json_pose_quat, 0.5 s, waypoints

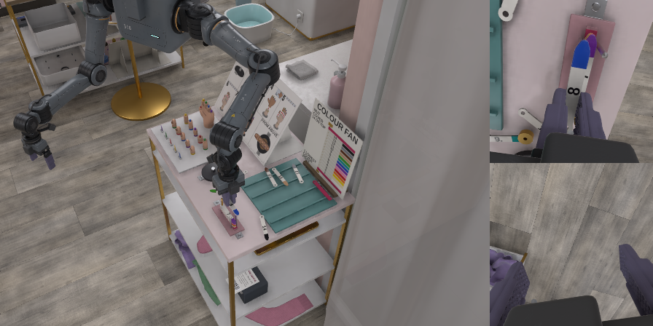R 526 -261 697, 0 0 -100, 0 -100 0, 94. L 433 594 867, 0 0 -100, 86 -51 0, 13. Base. Camera 1297 1164 2097, -60 -36 -71, -51 86 0
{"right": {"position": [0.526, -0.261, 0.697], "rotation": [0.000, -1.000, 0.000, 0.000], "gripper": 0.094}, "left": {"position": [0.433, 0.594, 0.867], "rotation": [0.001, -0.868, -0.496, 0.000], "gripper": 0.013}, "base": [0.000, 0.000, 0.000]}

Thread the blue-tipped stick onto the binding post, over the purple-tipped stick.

{"left": {"position": [0.443, 0.589, 0.866], "rotation": [-0.003, -0.868, -0.497, 0.000], "gripper": 0.000}}
